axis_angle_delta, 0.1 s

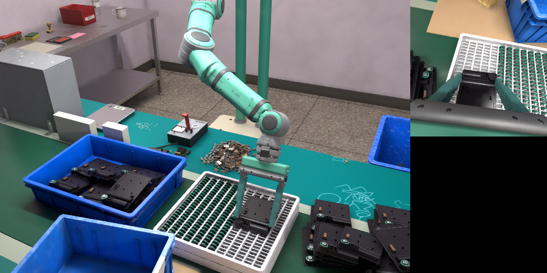R 758 501 78, 53 2 -85, 3 -100 0, 93. Camera 1570 811 867, -75 -42 -51, -47 88 -4

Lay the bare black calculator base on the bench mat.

position: -0.6 0.2 1.4; rotation: -0.53 0.46 -0.71 0.1; gripper: 8.3
